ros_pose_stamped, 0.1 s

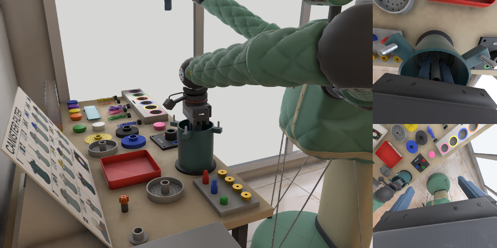R 609 -123 458, 0 0 -100, -9 -100 0, 110. L 557 200 82, -1 -1 -100, 17 -99 0, 22. Base. Camera 674 1056 481, -10 -92 -37, -99 11 -1
right_pose: {position: {x: 0.6091, y: -0.1225, z: 0.4583}, orientation: {x: -0.999, y: 0.043, z: -0.001, w: 0.002}}
right_gripper: {position: 0.1100}
left_pose: {position: {x: 0.5566, y: 0.2003, z: 0.0819}, orientation: {x: 0.996, y: 0.086, z: -0.003, w: 0.003}}
left_gripper: {position: 0.0219}
base: {forward: 0.0000, left: 0.0000, turn_left: 0.000}

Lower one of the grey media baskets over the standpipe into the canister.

right_pose: {position: {x: 0.6088, y: -0.1223, z: 0.4584}, orientation: {x: -0.999, y: 0.043, z: -0.001, w: 0.002}}
left_pose: {position: {x: 0.5563, y: 0.2006, z: 0.0662}, orientation: {x: 0.996, y: 0.086, z: -0.002, w: 0.003}}
left_gripper: {position: 0.0175}
base: {forward: 0.0000, left: 0.0001, turn_left: 0.000}
